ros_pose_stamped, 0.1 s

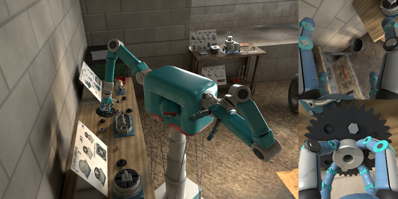R 207 -542 157, 12 -19 -98, 97 -18 15, 40, tips 0 -27 122, 27 0 122, 0 27 122, -27 0 122. L 319 376 539, 73 -31 -61, -47 -87 -13, 126, tips 0 73 123, 73 0 123, 0 -73 123, -73 0 123. Base. Camera 991 792 1161, -58 -62 -52, -72 70 -3
right_pose: {position: {x: 0.2067, y: -0.5420, z: 0.1566}, orientation: {x: 0.769, y: 0.629, z: -0.013, w: 0.110}}
right_gripper: {position: 0.0404}
right_thumb: {thumb_x: 0.0000, thumb_y: -0.0267, thumb_z: 0.1220}
right_index: {index_x: 0.0265, index_y: 0.0000, index_z: 0.1218}
right_middle: {middle_x: 0.0000, middle_y: 0.0271, middle_z: 0.1222}
right_ring: {ring_x: -0.0274, ring_y: 0.0000, ring_z: 0.1222}
left_pose: {position: {x: 0.3192, y: 0.3764, z: 0.5392}, orientation: {x: 0.862, y: -0.245, z: 0.440, w: 0.052}}
left_gripper: {position: 0.1261}
left_thumb: {thumb_x: 0.0000, thumb_y: 0.0727, thumb_z: 0.1231}
left_index: {index_x: 0.0728, index_y: 0.0000, index_z: 0.1231}
left_middle: {middle_x: 0.0000, middle_y: -0.0728, middle_z: 0.1231}
left_ring: {ring_x: -0.0728, ring_y: 0.0000, ring_z: 0.1231}
base: {forward: 0.0000, left: 0.0000, turn_left: 0.000}

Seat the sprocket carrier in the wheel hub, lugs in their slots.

right_pose: {position: {x: 0.2418, y: -0.5008, z: 0.1665}, orientation: {x: 0.777, y: 0.620, z: 0.012, w: 0.108}}
right_gripper: {position: 0.0258}
right_thumb: {thumb_x: 0.0000, thumb_y: 0.0044, thumb_z: 0.1023}
right_index: {index_x: -0.0148, index_y: 0.0000, index_z: 0.0903}
right_middle: {middle_x: 0.0000, middle_y: -0.0164, middle_z: 0.0893}
right_ring: {ring_x: 0.0163, ring_y: 0.0000, ring_z: 0.0894}
left_pose: {position: {x: 0.3188, y: 0.3770, z: 0.5390}, orientation: {x: 0.862, y: -0.245, z: 0.440, w: 0.052}}
base: {forward: 0.0003, left: 0.0000, turn_left: -0.001}
